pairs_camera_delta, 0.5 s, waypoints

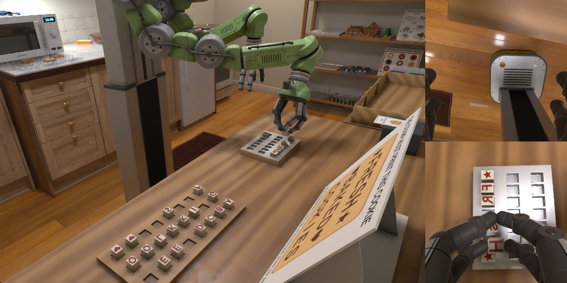R 233 -46 969, -26 96 7, -80 -26 54, 0, tips 18 -5 146, 18 7 146, -18 16 147, -18 -17 147. L 164 -244 1254, 1 89 46, -46 41 -78, 126, tips 18 74 147, 18 -74 147, -18 -74 147, -18 74 147. Base. Camera 486, -2 -89 -46

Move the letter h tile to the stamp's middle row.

R: position x=-23 y=-1 z=+18 rotation rx=+0.0 ry=+0.0 rz=+0.2 thumb thumb_x=+0 thumb_y=+2 thumb_z=-2 index index_x=+0 index_y=-4 index_z=-2 middle middle_x=+0 middle_y=-5 middle_z=-2 ring ring_x=+0 ring_y=+5 ring_z=-2 | L: position x=+0 y=+0 z=+0 rotation rx=+0.0 ry=+0.1 rz=-0.1 | base forward=+0 left=+0 turn_left=+0.0
